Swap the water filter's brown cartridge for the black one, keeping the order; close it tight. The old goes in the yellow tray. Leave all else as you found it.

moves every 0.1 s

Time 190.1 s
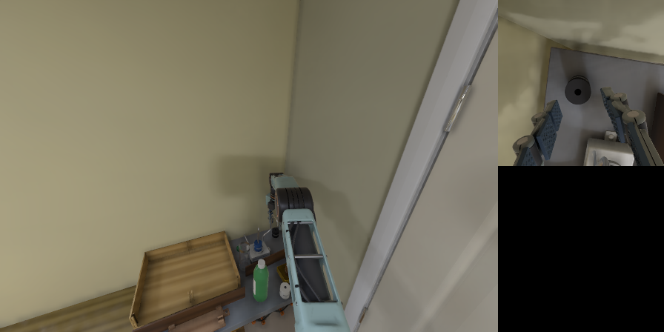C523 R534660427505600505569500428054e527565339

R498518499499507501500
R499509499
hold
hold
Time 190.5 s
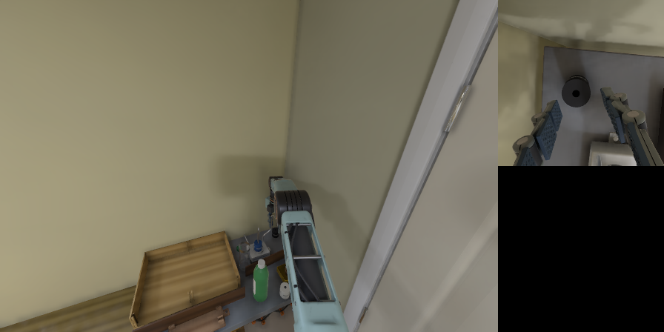C523 R533664426505600504566500425054e526567340

hold
R501505502
R501510504
R502516505
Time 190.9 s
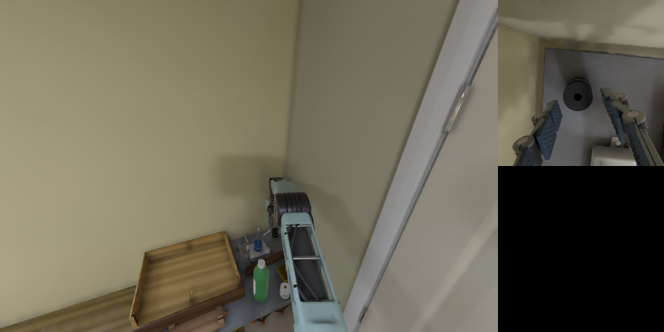C523 R534667427505600504566500425054e526570341

R502517504
R502515503
R501511502
hold
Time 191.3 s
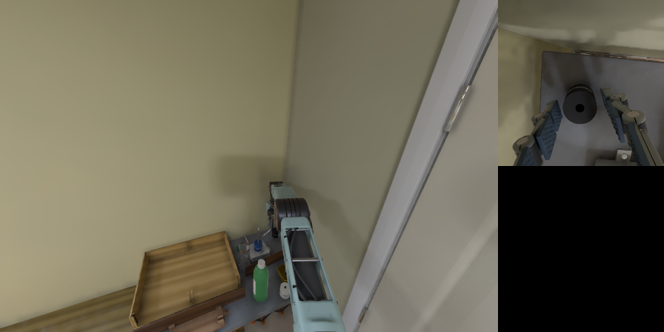C523 R534673428505600504566500425054e527575342

R500501500
hold
R500500500500500500475
hold
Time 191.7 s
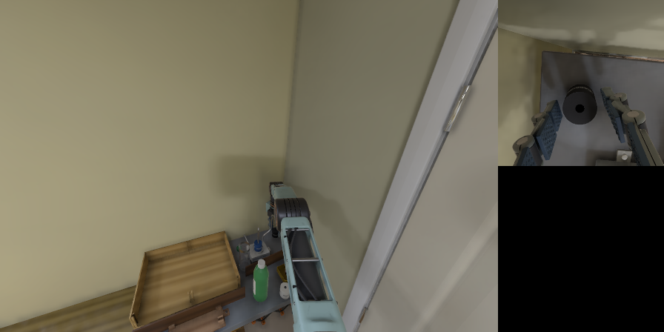C523 R534673428505600504566500425052e527575342

hold
hold
hold
hold
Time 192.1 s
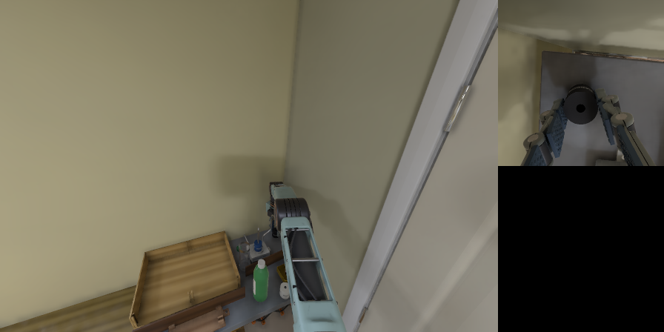C523 R534673428505600504566500425037e527575342

R500499500
R500493500
R500484500
R501472500500499500500
